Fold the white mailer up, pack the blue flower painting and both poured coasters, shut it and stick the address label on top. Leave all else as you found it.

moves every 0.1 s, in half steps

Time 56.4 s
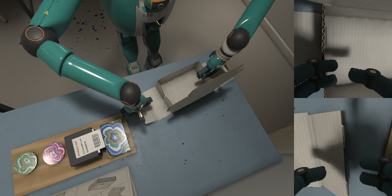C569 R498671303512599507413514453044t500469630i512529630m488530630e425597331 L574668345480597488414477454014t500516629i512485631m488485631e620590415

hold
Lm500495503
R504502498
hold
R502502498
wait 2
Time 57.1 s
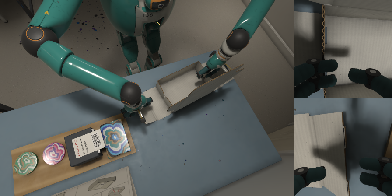C569 R499671303512599506413514453044t500469630i512529630m488530630e426597331 L574668345480597488414477454014t500516629i512485631m488484631e620590415

R500522502502500498500 Lm500496503
R500542506504500494500
R500552506504500492500
R504546506504500492500
R526530517
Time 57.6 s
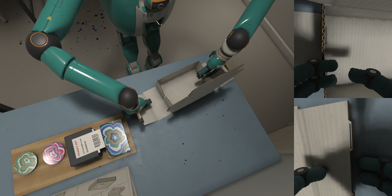C569 R499681305518598510414520454044t500469629i512529630m488530630e425602332 L574668345480597488414477454014t500516629i512485631m488485631e620590415

R547512525
R543488521500500498500
R528466513502500496500
R528438511504500494500
R540422517504500492500
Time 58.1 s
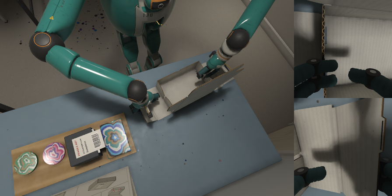C569 R509672310521597511414524454044t500469630i512530630m488530630e428601331 L574668345480597488414477454014t500516629i512485631m488485631e620590415

R553420525506500490500e514466494
R565426532506500488500
R573442536508500486500m500499500 Lm500496502
R575458538508500484500
R579472538508500484500m500498500
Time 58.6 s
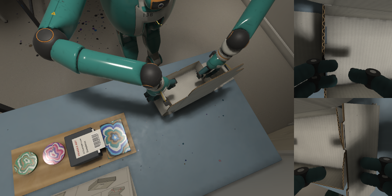C569 R527655320533593517418537456045t500469630i512531631m488531631e434596329 L574668345480597488414477454014t500516629i512485631m488485630e620590415

R577486538508500486500 Lm500496503
R571502534508500488500i500498500m500498500
R557508527506500488500
R502500498502500494500
R443488469498500502500e454480505
